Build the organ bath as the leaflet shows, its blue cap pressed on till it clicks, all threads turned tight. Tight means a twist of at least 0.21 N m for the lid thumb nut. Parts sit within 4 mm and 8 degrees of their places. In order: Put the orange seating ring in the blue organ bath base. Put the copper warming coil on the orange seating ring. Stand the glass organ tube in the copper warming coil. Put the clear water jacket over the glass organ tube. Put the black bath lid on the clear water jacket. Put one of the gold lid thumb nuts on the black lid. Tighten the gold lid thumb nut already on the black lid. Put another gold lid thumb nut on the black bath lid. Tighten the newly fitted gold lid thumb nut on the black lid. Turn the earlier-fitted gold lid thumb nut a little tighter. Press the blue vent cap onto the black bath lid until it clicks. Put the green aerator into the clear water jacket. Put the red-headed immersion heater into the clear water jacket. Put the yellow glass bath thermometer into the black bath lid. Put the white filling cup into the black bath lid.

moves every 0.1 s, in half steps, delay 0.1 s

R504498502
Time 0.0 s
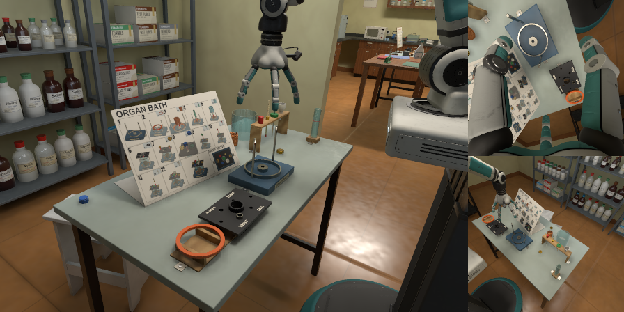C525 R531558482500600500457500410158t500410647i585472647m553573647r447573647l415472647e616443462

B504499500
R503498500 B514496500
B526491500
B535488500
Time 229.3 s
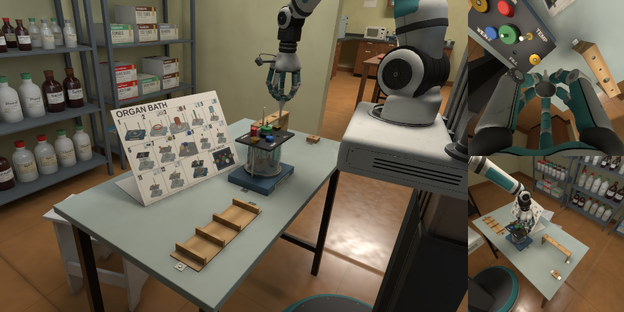C525 R549568520500600501563499578033t500476646i522493646m515520646r486520646l476492646e595442451

R485516403
R491528435
R497534472
R501524494
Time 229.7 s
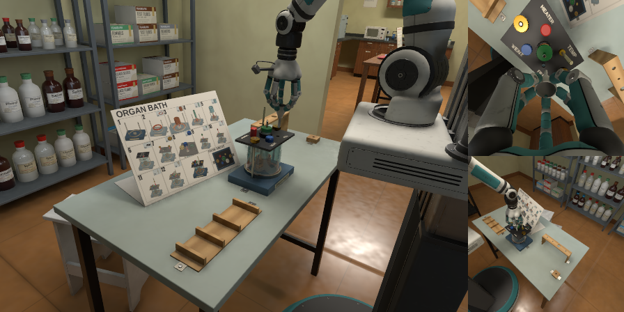C525 R546572503500600501563499578033t500476646i522493646m515520646r486520646l476492646e596441447

hold
hold
hold
hold
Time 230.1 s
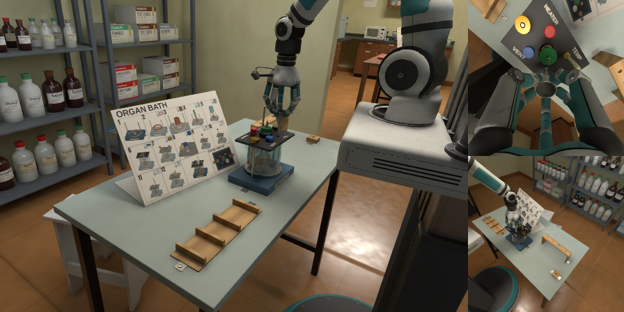C525 R546574502500600500563500578033t500476646i522493646m515520646r486520646l476492646e595441448

hold
R502500503
hold
R501500502
hold
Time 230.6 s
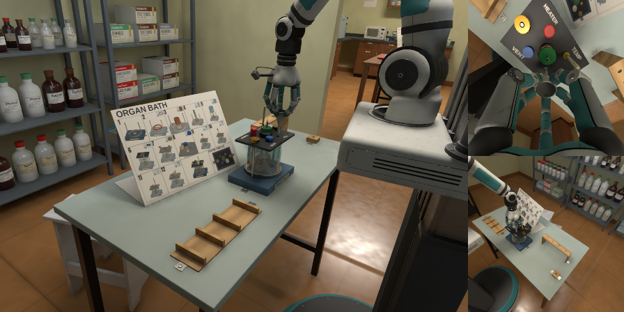C525 R546574503500600500563500578033t500476646i522493646m515520646r486520646l476492646e595441448

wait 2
R502502499i487507493r507488493
R502506499
R503510500
R501510502
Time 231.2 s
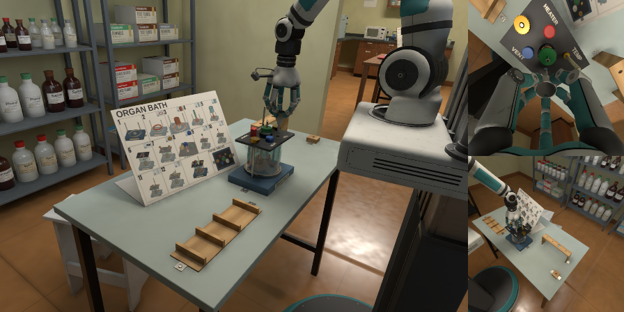C525 R546576503500600501563500578032t500476646i522493646m514520646r485520646l476492646e594441449

R501508502
R502508499
R502508499
R503508500
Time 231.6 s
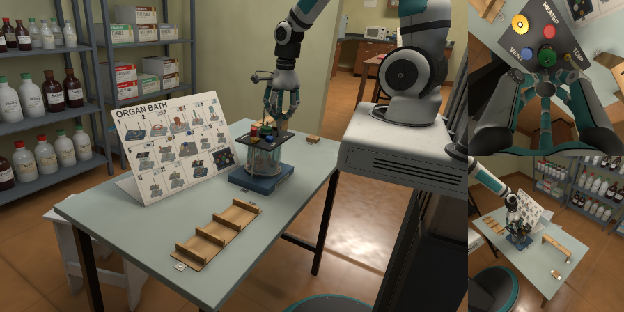C525 R546578503500600500563500578033t500476646i522493646m514520646r485520646l476492646e593442450

R501508502
R503508500
R502504499t500510495i487505493r508488493
hold
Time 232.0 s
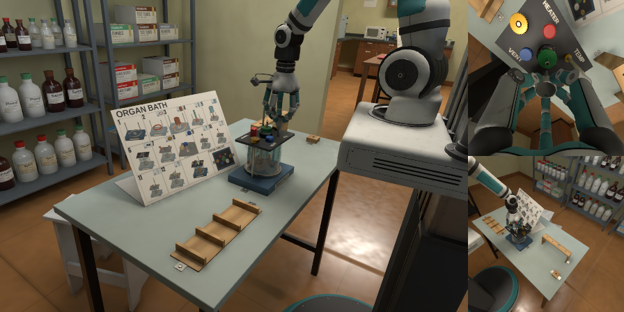C525 R546580503500600500563500578032t500476646i522493646m514520646r485520646l476492646e592442451

hold
hold
R501512502
R501524502
R503526500
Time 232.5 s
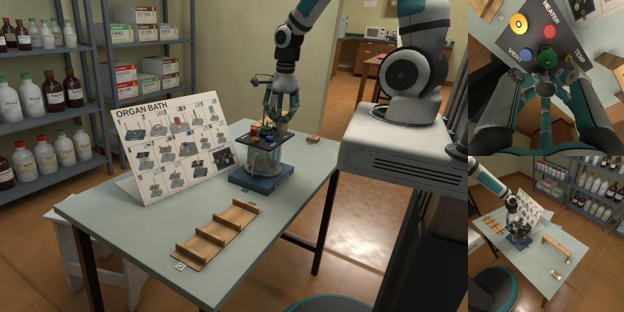C525 R546581503500600500563500578032t500476646i522493646m514520646r485520646l476492646e591443453

R502520499
R502514499
R502510499
R503506500
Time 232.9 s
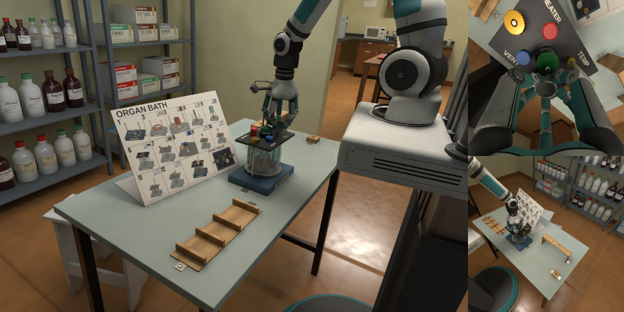C525 R546586503500600500563500578032t500476646i523493646m514520646r485520646l476492646e589444455

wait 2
Rt500507496i490504495m493490494r507491495l510504495
Rt500502499i496501499m498497499r502497499l504501499
Rt500499500i501500500m500501500r499500500l499500500
Rm500501500r499500500
Rm500501500r500501500l499500500
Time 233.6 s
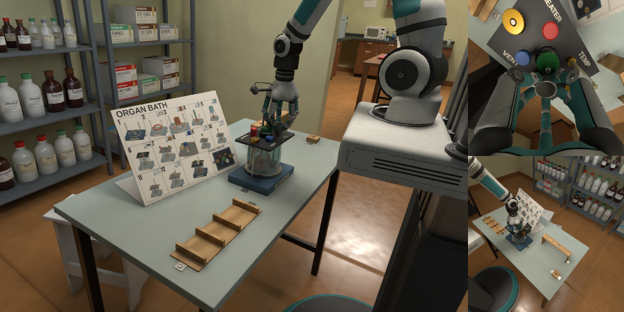C525 R546586503500600500563500578036t500474646i524492647m515521646r484521646l474492646e588444455

Rt500499500i501500500m500501500r500501500l499500500
Rt500497500i503499500m502502500r499502500l497499500
Rt500492500i508497500m504506500r496506500l493497500
Rt500492500m505506500r495507500
Rm503504500r497504500l495498500
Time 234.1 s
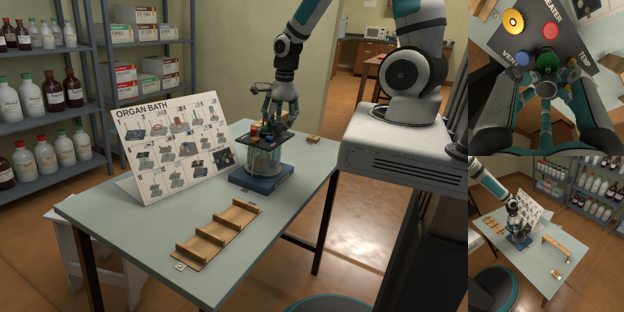C525 R546586503500600500563500578044t500470646i528491646m518524646r482525646l471490646e588444455

Rt500498500l498500500
hold
hold
hold
R502480499
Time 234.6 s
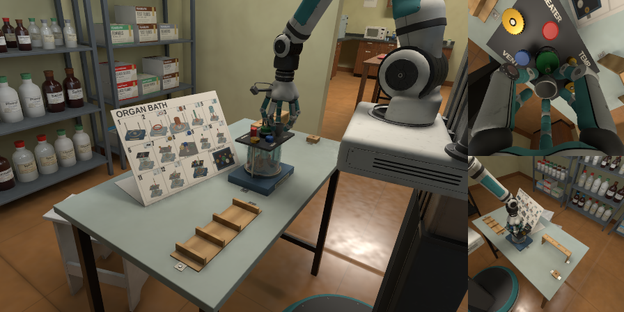C525 R546586503500600500563500578052t500466646i532490647m520527646r480528646l467490646e588444455

R502456499
R502432499
R503416500
R506406505
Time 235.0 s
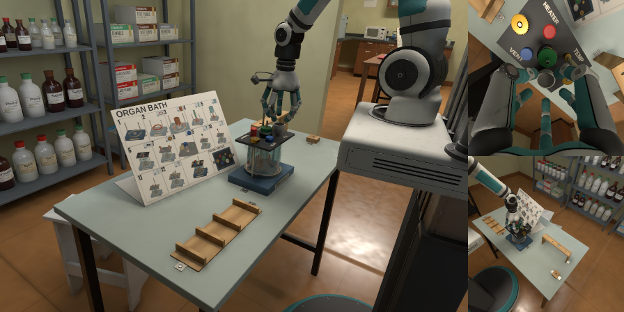C525 R546573503500600501563500578052t500466646i532489647m520527646r480528646l467490646e596441447

R514408512t500498500i502499500m502502500r499502500l498499500
R530418525t500495500i505498500m504505500r497505500l495498500
R545432539t500491500i508497500m506508500r495507500l492497500
R559456551t500491500i509497500m506508500r494508500l491497500
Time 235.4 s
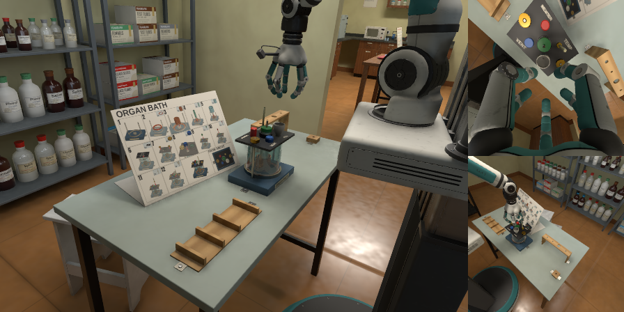C525 R552556508499600501563500578061t500461647i536488647m523531646r478531646l464488646e604439438

R561478555t500493500i507498500
R550492546
R535498532
R519500516
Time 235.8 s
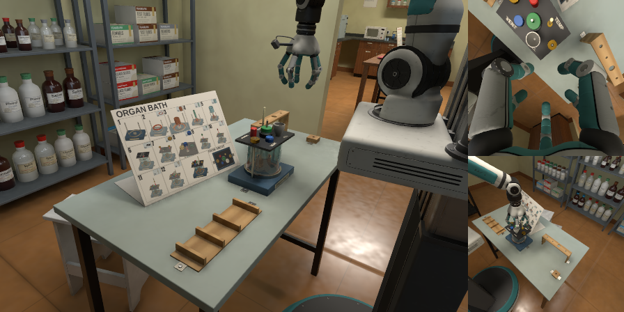C525 R562553517499600500563500578075t500454647i543486647m527536647r473537647l457486646e604439439

hold
hold
hold
hold
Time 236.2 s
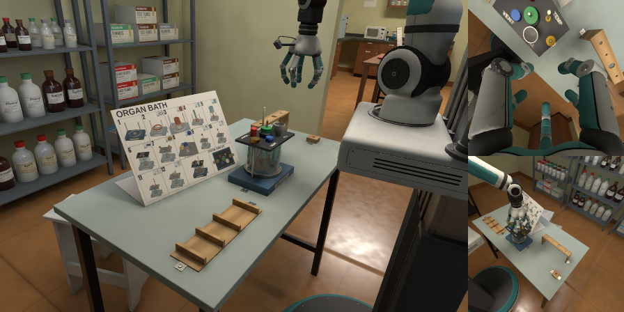C525 R563553518500600500563500578075t500454647i543486647m527537647r473537647l457486646e604439440

hold
hold
R502500499
hold
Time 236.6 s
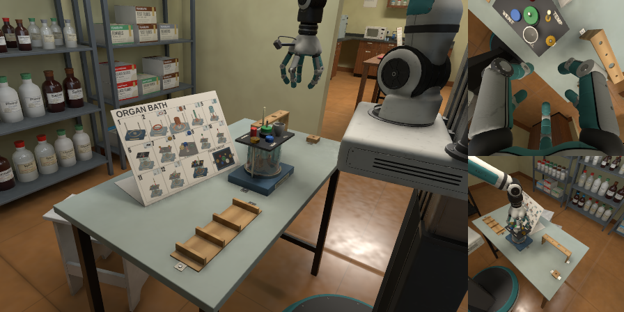C525 R563553518500600500563500578075t500454647i543486647m527537647r473537647l457486646e604439440

hold
hold
hold
hold
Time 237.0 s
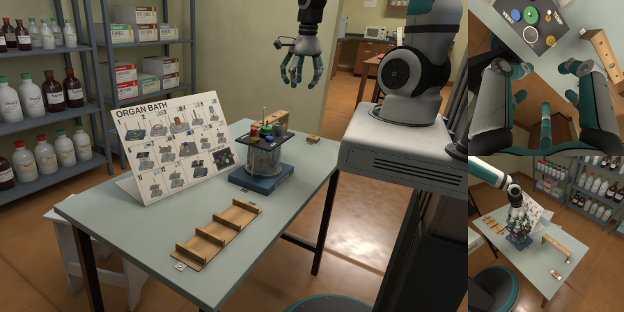C525 R563553518500600500563500578075t500454647i543486647m527537647r473537647l457486646e604439440

done
